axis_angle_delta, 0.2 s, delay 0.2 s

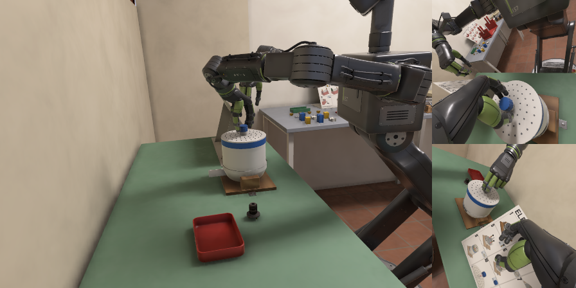R 430 -183 231, 1 1 -100, 73 69 1, 32, tips 15 23 124, 24 70 126, 6 71 125, -10 41 66, -21 39 59. L 485 72 204, 0 1 -100, 62 79 1, 37, tips 15 -20 124, 24 -73 125, 6 -73 125, -10 -41 61, -21 -40 56. Base. Camera 519 1033 457, 6 -95 -31, -100 -4 -7

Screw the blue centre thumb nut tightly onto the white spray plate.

right position: 0.0 0.0 0.0; gripper: 3.2; thumb: 0.0 0.0 0.0; middle: 0.0 0.0 0.0; ring: 0.0 0.0 0.0; little: 0.0 0.0 0.0
left position: -0.1 -0.1 0.1; rotation: -0.02 -0.01 1.00 48.8; gripper: 3.7; thumb: 0.0 0.0 0.0; index: 0.0 0.0 0.0; middle: 0.0 0.0 0.0; ring: 0.0 0.0 0.3; little: 0.0 0.0 0.3
base: 0.0 0.0 0.0
